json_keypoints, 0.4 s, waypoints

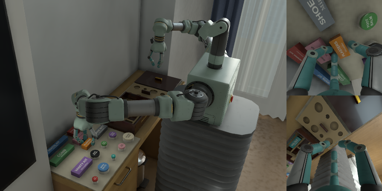R 419 -337 228, 0 0 -100, -94 -34 0, 26, tips 0 -21 147, 18 10 147, -18 10 147. L 535 275 38, 0 0 -100, -100 0 0, 33, tips 0 47 146, 11 -7 147, -12 -6 146. Base. Camera -150 1165 985, 34 -78 -52, -90 -42 5
{"right": {"points": [418.9, -337.4, 347.5, 440.9, -329.4, 227.6, 397.8, -345.1, 227.4], "thumb": [0.0, -21.3, 146.8], "index": [18.1, 10.3, 146.8], "middle": [-18.0, 10.3, 146.8]}, "left": {"points": [534.4, 274.5, 157.5, 508.0, 274.7, 37.5, 561.2, 274.8, 37.6], "thumb": [0.0, 46.8, 146.4], "index": [11.5, -6.6, 146.6], "middle": [-12.2, -6.5, 146.4]}, "base": [0.0, 0.0, 0.000]}

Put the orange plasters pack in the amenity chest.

{"right": {"points": [418.7, -337.6, 347.5, 440.9, -329.4, 227.7, 397.5, -345.2, 227.4], "thumb": [0.0, -21.8, 146.9], "index": [18.4, 10.3, 146.9], "middle": [-18.4, 10.4, 146.9]}, "left": {"points": [534.5, 274.4, 155.9, 510.4, 274.6, 35.8, 559.1, 274.7, 36.0], "thumb": [0.0, 42.6, 146.4], "index": [10.9, -6.1, 146.7], "middle": [-10.2, -6.5, 146.4]}}
